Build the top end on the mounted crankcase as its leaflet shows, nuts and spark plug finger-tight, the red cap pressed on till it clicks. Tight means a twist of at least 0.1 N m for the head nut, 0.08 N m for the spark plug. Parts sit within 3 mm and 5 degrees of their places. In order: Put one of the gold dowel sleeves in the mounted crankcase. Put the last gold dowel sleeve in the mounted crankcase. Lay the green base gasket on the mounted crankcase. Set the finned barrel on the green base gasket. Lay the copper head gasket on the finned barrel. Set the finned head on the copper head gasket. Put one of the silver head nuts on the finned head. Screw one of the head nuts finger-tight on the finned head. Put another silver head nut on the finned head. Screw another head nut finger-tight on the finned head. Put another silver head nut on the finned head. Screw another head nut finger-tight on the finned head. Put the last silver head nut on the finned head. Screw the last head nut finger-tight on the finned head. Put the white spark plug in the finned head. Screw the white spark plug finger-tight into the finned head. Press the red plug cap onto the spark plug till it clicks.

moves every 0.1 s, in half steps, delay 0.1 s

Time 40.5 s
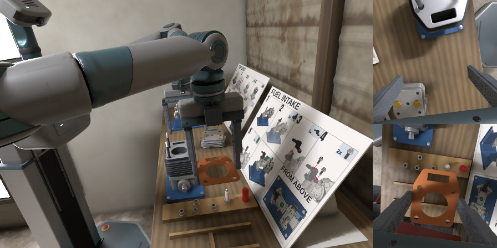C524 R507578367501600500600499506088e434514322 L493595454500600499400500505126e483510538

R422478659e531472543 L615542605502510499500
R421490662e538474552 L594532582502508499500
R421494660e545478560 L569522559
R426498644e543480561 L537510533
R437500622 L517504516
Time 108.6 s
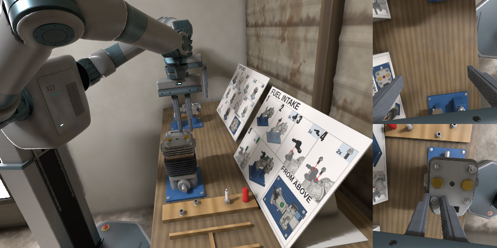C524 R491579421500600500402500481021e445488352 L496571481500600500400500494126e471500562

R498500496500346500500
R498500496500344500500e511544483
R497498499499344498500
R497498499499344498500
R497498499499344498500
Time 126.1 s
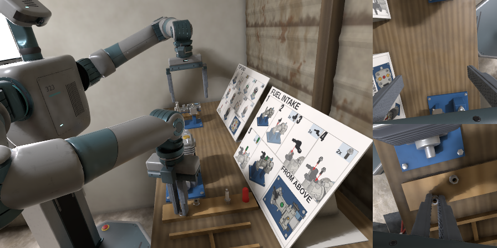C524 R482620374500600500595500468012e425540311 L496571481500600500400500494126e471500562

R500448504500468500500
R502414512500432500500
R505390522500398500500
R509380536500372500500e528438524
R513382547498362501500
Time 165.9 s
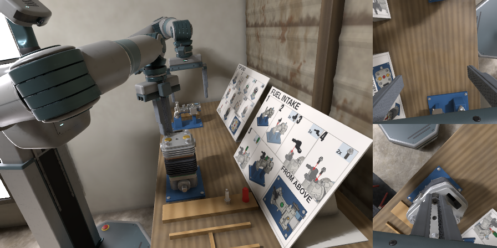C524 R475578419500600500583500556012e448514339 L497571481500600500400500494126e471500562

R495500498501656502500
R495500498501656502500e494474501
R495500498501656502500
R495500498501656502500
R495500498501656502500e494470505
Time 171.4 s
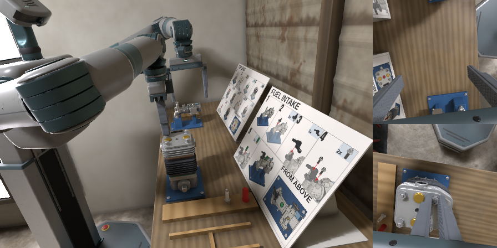C524 R475578419500600500503500600013e449519339 L496571481500600500400500494126e471499562

R497500499501654502500e496478500
R497500499503654501500
R497500499503656501500
R496498497500656500500e494472501
R496498497501656502500
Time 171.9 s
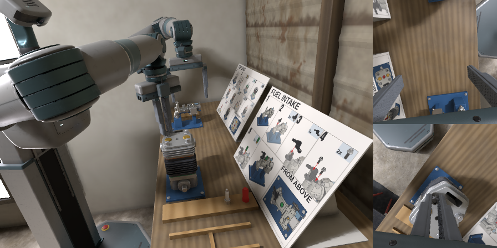C524 R475579420500600500590500544013e448514339 L497571481500600500400500494126e471500562

R496500497501656502500
R496500497501656502500
R495500498501656502500e494468505
R494500496501656502500
R494500496501656502500
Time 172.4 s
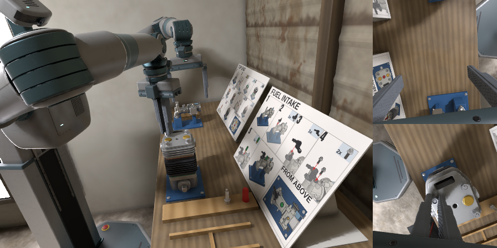C524 R475579420501600501581500441013e446509339 L497571481500600500400500494126e471500562

R492500497501656502500
R493500499501656502500
R493500499501654502500e494466510
R491500500502654504500
R491500500502654504500
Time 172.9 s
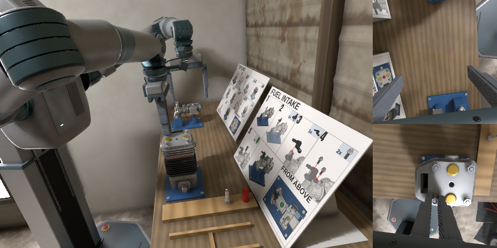C524 R476579419501600500474501403013e444500340 L497571481500600500400500494126e471500562

R492500502502656504500
R492500502502656504500
R492498502501656502500e493462517
R493498504501650502500e493462517
R493498504501612502500e494470514
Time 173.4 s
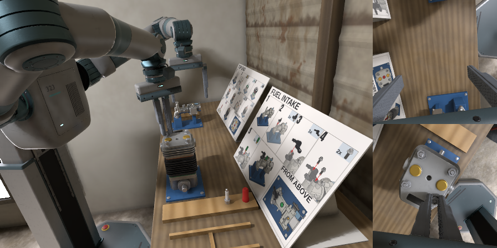C524 R475579419501600500405501468013e443494342 L497571481500600500400500494126e471500562

R495498503501564502500e498484510
hold
hold
hold
hold
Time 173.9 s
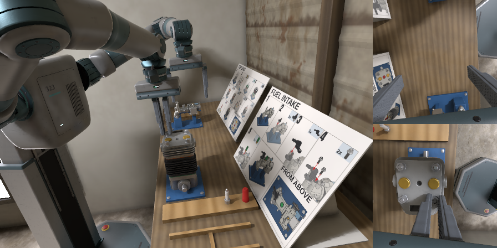C524 R475579419501600499400501507012e442490344 L497571481500600500400500494126e471500562

R495498503501450502515
R495498503500402500509
R496498502500362500500
R497500499500350500500
R499500498500346500500e511542487
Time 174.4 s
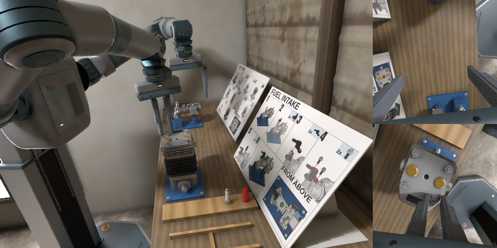C524 R475579419500600500410500457022e443493342 L496571481500600500400500494126e471500562

R497500499499346498500
R498498501499344498500
R498498501499344498500
R497498499499344498500e510538493
R497498499500344500500
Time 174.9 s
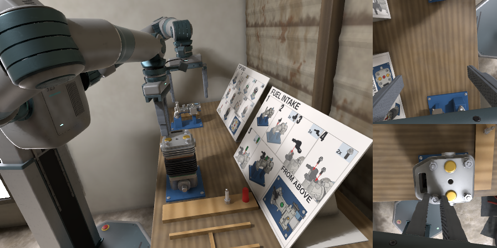C524 R475579419500600500496500400022e445501340 L496571481500600500400500494126e471500562

R497498499500344500500
R497500499500344500500e508536494
R497500499499344498500
R497500499499344498500
R497498499499346498500e507528501
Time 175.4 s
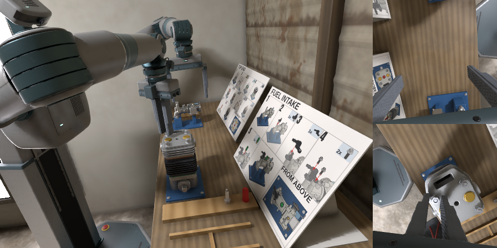C524 R475579419500600500587500451022e446508339 L497571481500600500400500494126e471500562

R497498499499346498500
R497498499499346498500
R497498499499344498500
R497500499497344499500e508526503
R499498498497344499500
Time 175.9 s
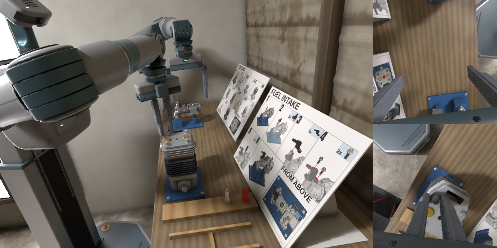C524 R475579419501600501584499554022e447514338 L497571481500600500400500494126e471500562

R497498499497344499500
R497498499500344500500
R497500499500346500500e505526502
R497500499500354500500
R497498499499392498500
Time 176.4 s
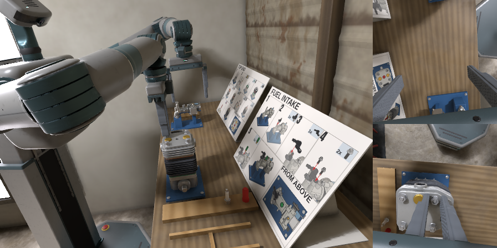C524 R475579419500600501491499600021e449519338 L497571481500600500400500494126e471500562

R498498501
hold
hold
hold
hold
R497498499500546500479
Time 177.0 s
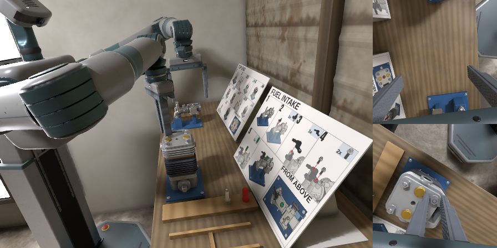C524 R475579419500600500456500590021e449521339 L497571481500600500400500494126e471500562

R497498499500592500500
R496498500501632502500e497482499
R497498499501648502500
R497498499501652502500
R497498499501654502500e496478500
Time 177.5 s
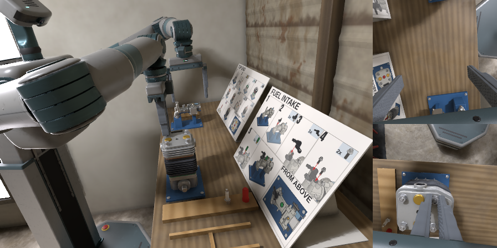C524 R475579419500600500514500599013e449518339 L497571481500600500400500494126e471499562

R497498499500656500500
R497498499500656500500
R496498497500656500500e495472503
R496498497503656501500
R496498497503656501500
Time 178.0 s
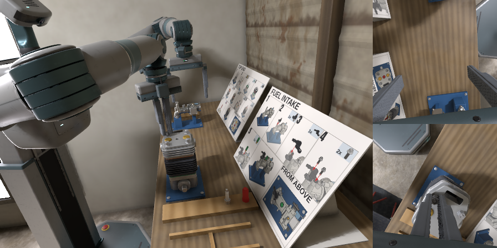C524 R475579420500600500594500534012e448514339 L497571481500600500400500494126e471500562

R495498498503656501500e492470502
R495498498501656502500
R495498498501656502500
R495498498501656502500
R493498499501654502500
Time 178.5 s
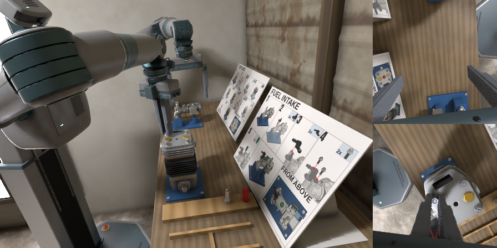C524 R475579420501600501573500432012e446507339 L497571481500600500400500494126e471500562

R493498499501654502500e496470509
R493498499501654502500
R493498499502656504500
R493498499502656504500e493464513
R494498501502656504500
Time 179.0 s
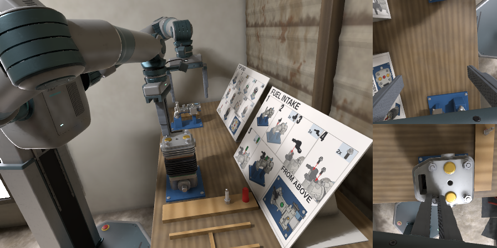C524 R476579419501600500474501403012e444501340 L497571481500600500400500494126e471500562

R494498501501656502500
R494498501501656502500
R494498501501650502500
R495498503501612502500
R495498503501564502500
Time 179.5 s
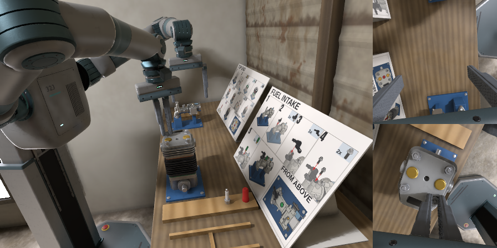C524 R475579419501600500402501478012e442493342 L497571481500600500400500494126e471500562

hold
hold
hold
hold
R495498503500450500514e505512497
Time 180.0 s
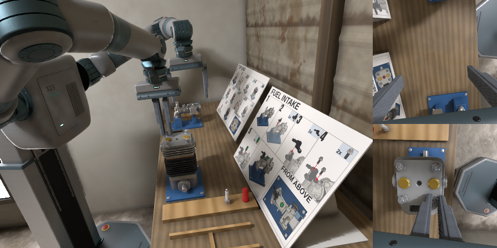C524 R475579419501600500400501507012e442491343 L497571481500600500400500494126e471500562

R495498503500402500509
R496498502500362500500
R497498499500350500500
R499500498500346500500e511542487
R497498499499344498500
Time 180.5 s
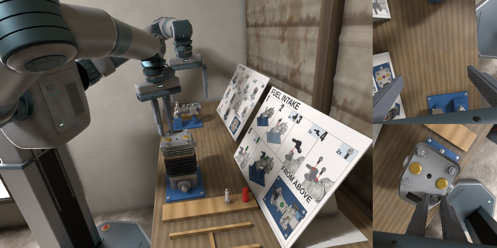C524 R475579420500600500415500447021e443496342 L496571481500600500400500494126e471500562

R497498499499344498500
R497498499499344498500
R497498499499344498500e509536495
R499500498499344498500
R497498499499344498500
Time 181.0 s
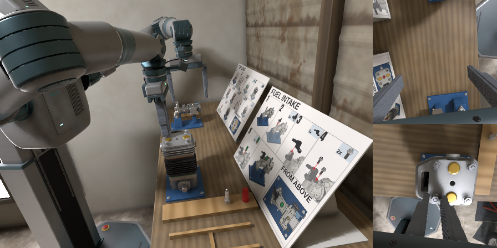C524 R475579419500600500508500400021e445503340 L496571481500600500400500494126e471500562

R497500499500346500500
R497498499500346500500e508532498
R497498499500346500500
R497498499499344498500
R497498499499344498500
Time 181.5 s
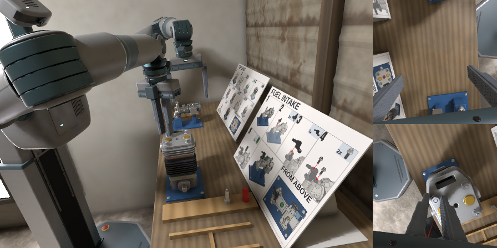C524 R475579419500600500592500460021e446510339 L497571481500600500400500494126e471500562

R497500499499344498500e508526503
R497498499499344498500
R497500499499344498500
R498498501499344498500
R497500499497344499500
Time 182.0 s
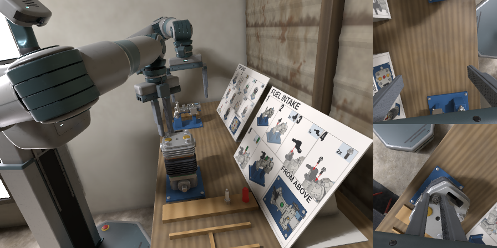C524 R475579419500600501577499563021e448515338 L497571481500600500400500494126e471500562

R497498499497346499500e508522507
R497498499497348499500
R497498499499354498500
R497498499500392500500
R499500498500438500500
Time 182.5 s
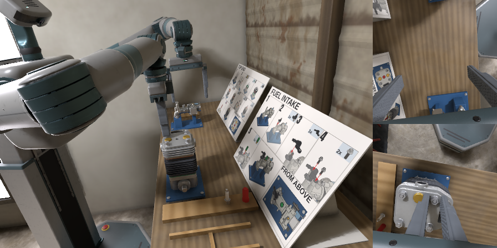C524 R475579419500600500481500598021e449520339 L497571481500600500400500494126e471500562

hold
R498500501
hold
hold
R497498499500546500479
